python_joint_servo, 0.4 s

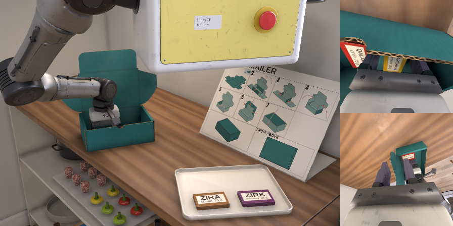R joints 78 15 -94 81 80 -81 -22, 552 -16 1049, 0 1 -100, -100 2 0, 34. L joints 38 33 -72 84 49 -73 54, 466 197 819, 0 0 -100, -8 100 0, 74. Torso joints 501. Base. Camera -707 275 1402, 89 -23 -39, -25 -97 0
right.servo_j([1.354, 0.262, -1.638, 1.417, 1.388, -1.414, -0.376])
right.gripper.move(0.034)
left.servo_j([0.662, 0.583, -1.249, 1.464, 0.854, -1.278, 0.939])
left.gripper.move(0.074)
torso.move(0.501)
base.move(0.000, 0.000, 0.000)

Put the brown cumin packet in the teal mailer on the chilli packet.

right.servo_j([1.355, 0.262, -1.637, 1.416, 1.389, -1.414, -0.376])
left.servo_j([0.702, 0.641, -1.224, 1.622, 0.890, -1.390, 0.996])
